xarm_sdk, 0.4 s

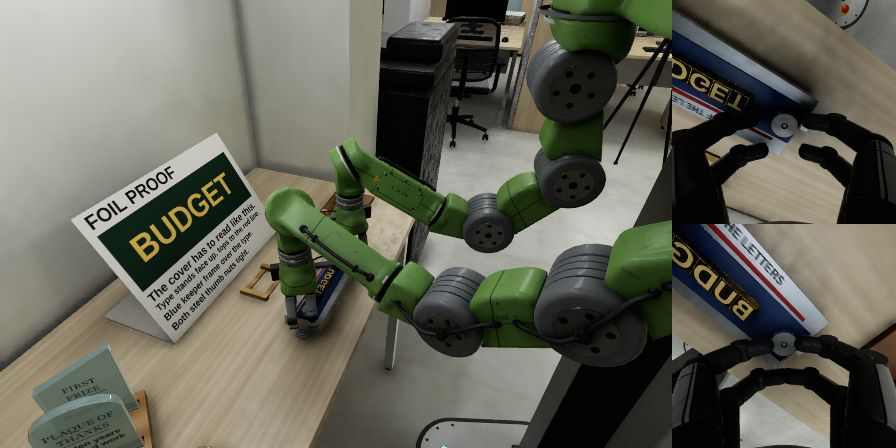R 435 -268 856, 1 1 -100, 45 -89 0, 18, tips 17 -17 131, 18 18 131, -18 5 129, -18 -5 129. L 521 -86 855, -3 -2 -100, -18 98 -2, 39, tips 18 24 131, 18 -31 131, -18 -24 131, -18 24 130. Base. Camera 415 487 1478, 5 -82 -57, -100 -6 -1
right.set_servo_cartesian([434.6, -267.6, 855.7, -180.0, -0.7, 26.8])
right.set_gripper_position(125)
right.move_thumb(17.2, -16.6, 130.7)
right.move_index(18.4, 17.9, 131.3)
right.move_middle(-18.4, 5.1, 129.1)
right.move_ring(-18.4, -4.8, 128.8)
left.set_servo_cartesian([521.3, -85.9, 854.9, -179.0, -2.0, -169.8])
left.set_gripper_position(265)
left.move_thumb(18.4, 24.1, 130.6)
left.move_index(18.4, -31.2, 131.3)
left.move_middle(-18.4, -23.6, 130.8)
left.move_ring(-18.4, 23.7, 130.5)
base.move(0.0, 0.0, 0.0)

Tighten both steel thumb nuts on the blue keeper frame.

right.set_servo_cartesian([434.4, -268.2, 855.7, -180.0, -0.6, 26.5])
right.set_gripper_position(133)
right.move_thumb(17.3, -17.6, 130.7)
right.move_index(18.4, 18.8, 131.3)
right.move_middle(-18.4, 6.1, 129.3)
right.move_ring(-18.4, -5.8, 129.0)
left.set_servo_cartesian([526.8, -85.4, 869.9, -179.1, -1.9, -170.0])
left.set_gripper_position(253)
left.move_thumb(18.4, 24.5, 130.3)
left.move_index(18.4, -29.2, 131.2)
left.move_middle(-18.4, -23.8, 130.9)
left.move_ring(-18.4, 23.9, 130.4)
base.move(0.1, -0.1, 0.0)
